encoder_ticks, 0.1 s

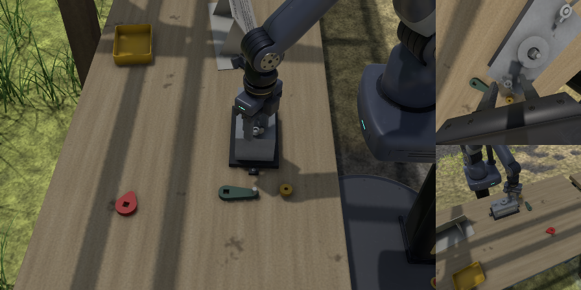R joints -23 35 98 0 46 -119, 439 161 110, 1 0 -100, -61 -79 -1, 47. Torso joints 564. Base. Camera 471 964 958, 5 -66 -75, -100 -6 -1
1785,2446,3164,2046,2576,693,47,564,0,0,2048

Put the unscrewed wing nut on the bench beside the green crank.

1783,2448,3163,2042,2578,1017,47,564,0,0,2048
